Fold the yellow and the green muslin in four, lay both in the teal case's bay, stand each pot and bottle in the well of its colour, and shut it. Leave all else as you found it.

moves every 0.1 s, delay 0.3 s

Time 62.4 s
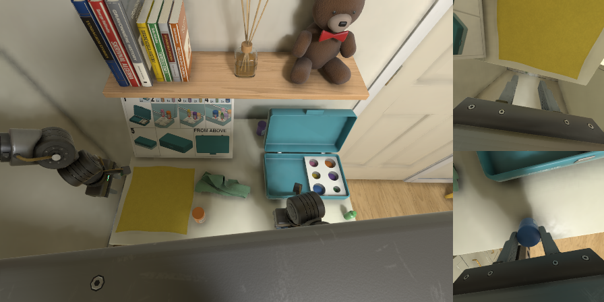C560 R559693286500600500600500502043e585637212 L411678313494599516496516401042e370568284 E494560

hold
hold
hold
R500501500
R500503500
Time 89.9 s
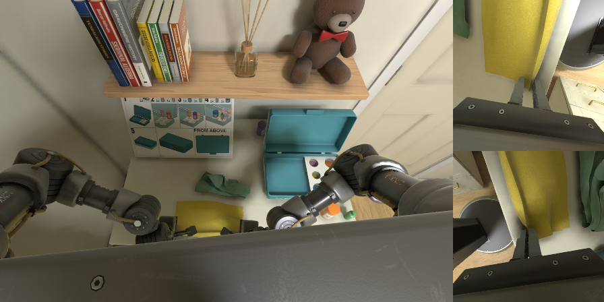C560 R518701277475593526506474596018e590619304 L462701279501597526498526403032e406608291 E494560

hold
hold
R500493500 L500496500499500500500
R499481500 L500490500497500500500
R497470504502498500500 L499485500496500500500
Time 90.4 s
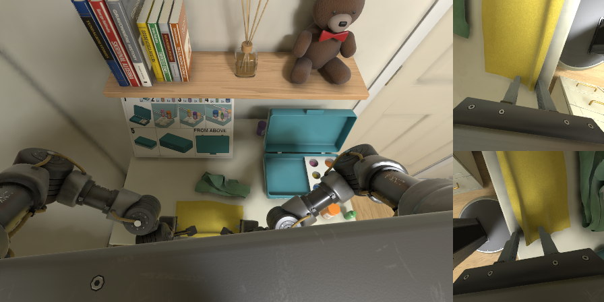C560 R518701277475593526506474596040e590619304 L463701279501597526498526403032e406608291 E494560

R491465511506494501500 L497484501495500501500
R484467519510491501500 L493483505495500501500
R479473525512488501500 L490483508495500501500
R477479525512486501500 L485486511496500501500
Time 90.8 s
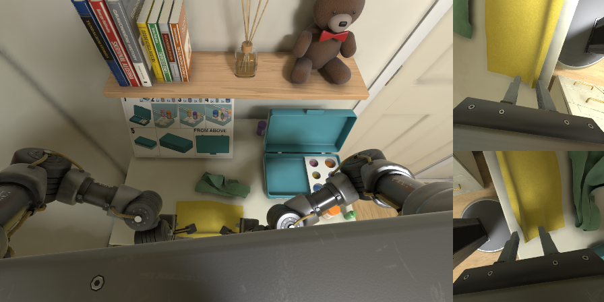C560 R517692278474593528504472596040e595620301 L462697279501598522498522402032e405606292 E494560

R478482524512485500500 L482490513497500500500
R482487518509484499500 L478492516498500500500
R487493509503483498500e483476521 L477494516499500501500
R492499501499482498500e493480515 L477496517
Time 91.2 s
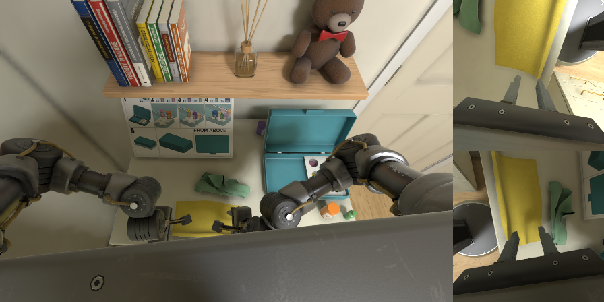C560 R510682286467587536490459591040e586613311 L458691281500599516497516401032e403602294 E494560

R495503497496481498500e503487509 L477497517
R497505495495482498500e511494504 L476497518500500501500
R496505494495482499500e515498500 L477497517
R495505494495481500500e514498500 L478497517
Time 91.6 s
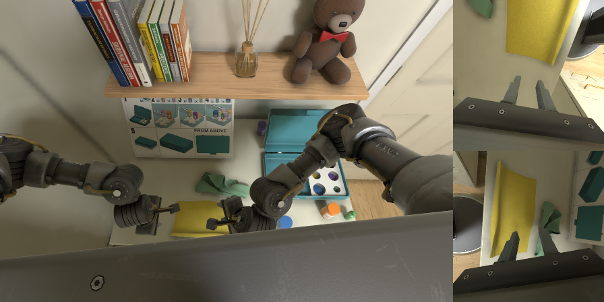C560 R504679291460585533468453582040e577602321 L449688288499599514497514401032e393594293 E494560

R495504494495481501500 L478497515
R496504494496481502500 L481497513500500501500
R496504494496481503500 L484497511
R496503495497482502500 L488498509e494491499
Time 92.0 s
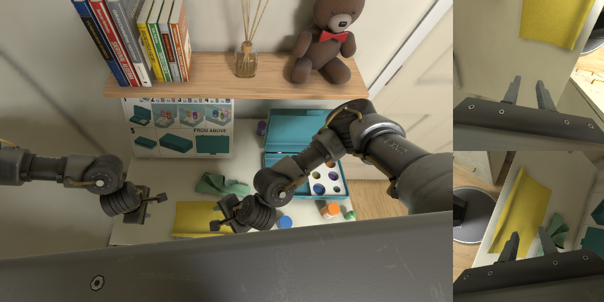C560 R501681288454588513443460572040e582599323 L438687296499599514497514401032e382587288 E494560

R495502496500482500500 L490499507
R493500498504483498500 L493499505
R492498500507485494500
R491495502510487491500e457481512
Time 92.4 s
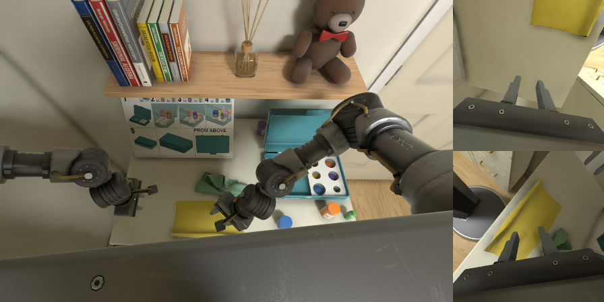C560 R500682286451587496427461556040e582596325 L431686300498599514497514401032e378583287 E494560

R491495503511488490500e450480509
R492495503511488490500e449481505
R492495503511488489500 L500500500
R493494503510488489500e451485497
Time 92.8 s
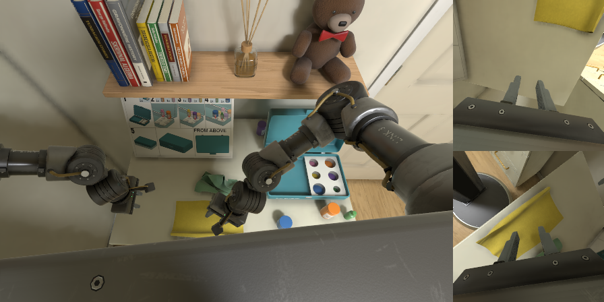C560 R496681286460591496413463534040e566589328 L430686301498599514497514401032e378583286 E494560

R493494503509489489500e460493493
R494496503507491491500e471499491
R495497502506493493500e479501493
R498498502504496495500e487502495
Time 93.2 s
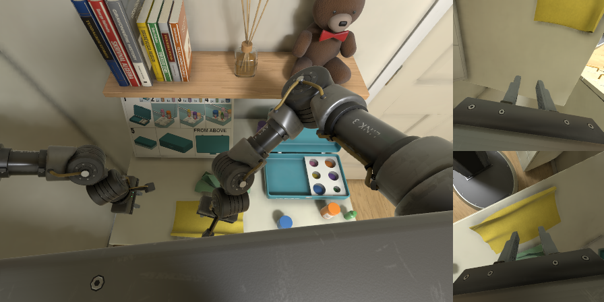C560 R493679287472596504405472515040e550584328 L430685301498599514497514401032e378583286 E494560

hold
hold
hold
R500511500498500498516e504511496
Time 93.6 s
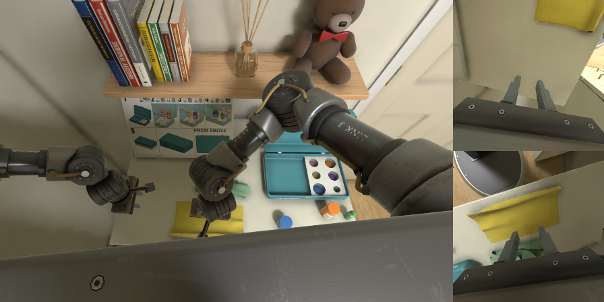C560 R491678289481598510402481502040e541584325 L430686301498599514497514401032e378583286 E494560

R500522502496499495500e506522491
R501534503495499492500
R501540504495500490500e496528483
R501541503495500491500e495529480
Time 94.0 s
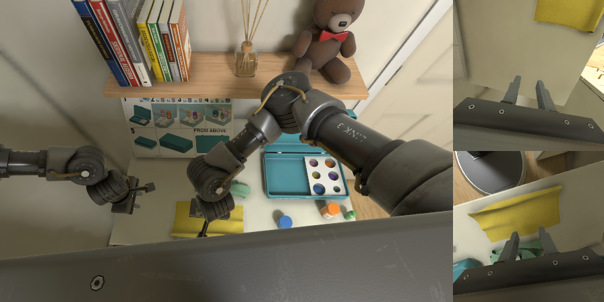C560 R491681289484598509401484502040e542589323 L430686301498599514497514401032e378583286 E494560

R501537502496500493500e494524482
R501525502498500496500
R501514501
R500508500
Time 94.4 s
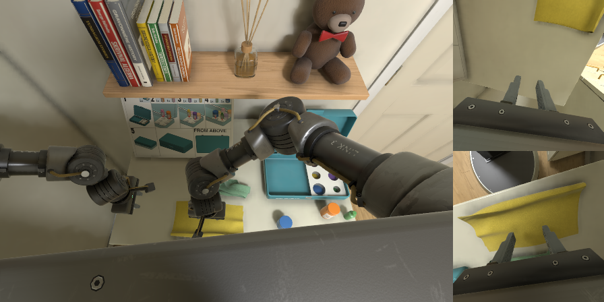C560 R491696290496600502400496502056e541598317 L430686301498599514497514401032e378583286 E494560

R500507500e503508495
R500504500500500500500e504507496
hold
hold
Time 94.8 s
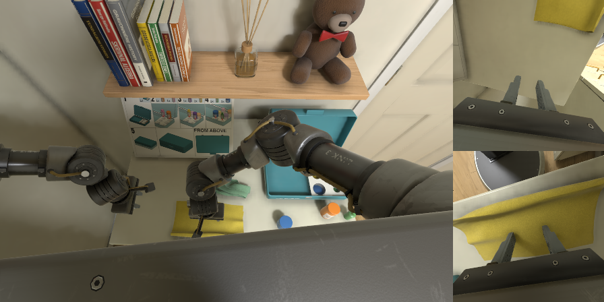C560 R492704291500600500400500502056e539603313 L430686301498599514497514401032e378583286 E494560

hold
hold
R500503500
hold
hold
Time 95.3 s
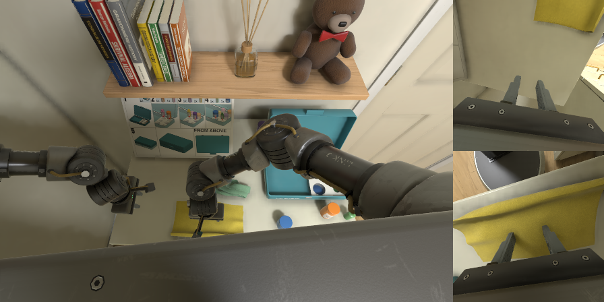C560 R492704291500600500400500502056e540604313 L430686301498599514497514401032e378583286 E494560

R500503500500500500497
R501503500500500500509
hold
R501503500500500500497
hold
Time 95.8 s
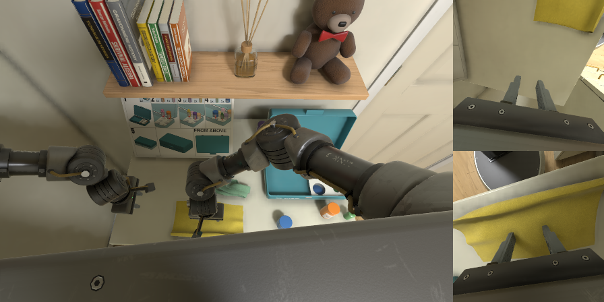C560 R491704291500600500400500502055e540604313 L430686301498599514497514401032e378583286 E494560

hold
R501503500500500500497
hold
R500503500500500500497
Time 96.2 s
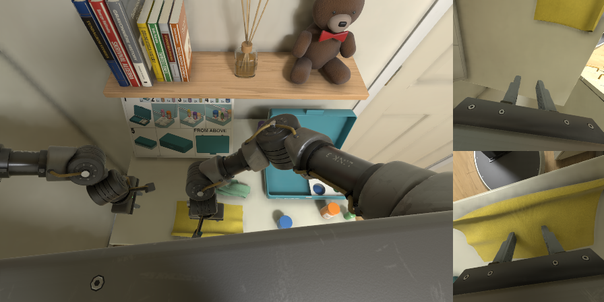C560 R492704291500600500400500502052e540604313 L430686301498599514497514401032e378583286 E494560

hold
R500503500499500500497
hold
R501503500500500500497
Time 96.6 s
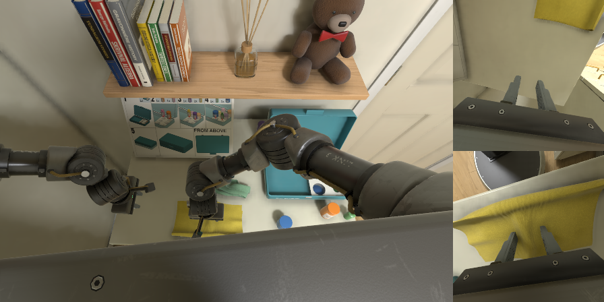C560 R492704291500600500400500502047e540604313 L430686301498599514497514401032e378583286 E494560

hold
R501503500500500500497
hold
R501503500500500500497
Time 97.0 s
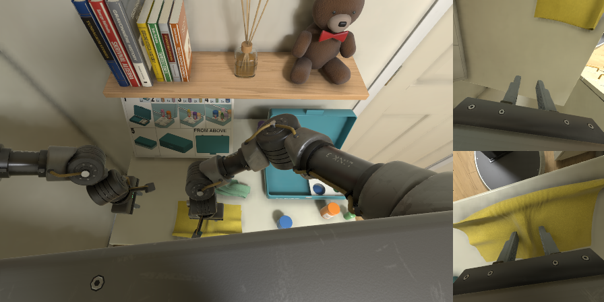C560 R491704291500600500400500502042e540604313 L430686301498599514497514401032e378583286 E494560

hold
R501503500500500500497
hold
R500503500500500500497
